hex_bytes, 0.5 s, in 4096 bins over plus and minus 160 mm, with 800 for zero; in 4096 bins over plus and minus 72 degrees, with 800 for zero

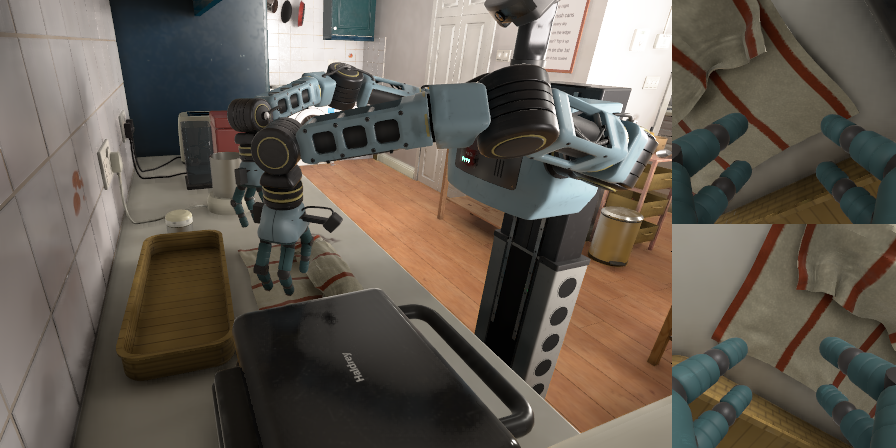R -151 345 797, 7 100 -7, 84 -10 -54, 46, tips 18 -31 131, 19 31 131, -19 31 131, -19 -31 131. L -72 345 577, 1 100 10, -29 9 -95, 46, tips 18 31 131, 19 -31 131, -19 -31 131, -19 31 131. Base. Camera 442, 1 40 92, 100 -3 0

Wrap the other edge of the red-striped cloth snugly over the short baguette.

6FC6B07E98B0780B3F8D28007F480080081A7FF8008118008007E67FF6ED9537E975577B4C58C880080C8008007F37FF8007F3800800810800800800800
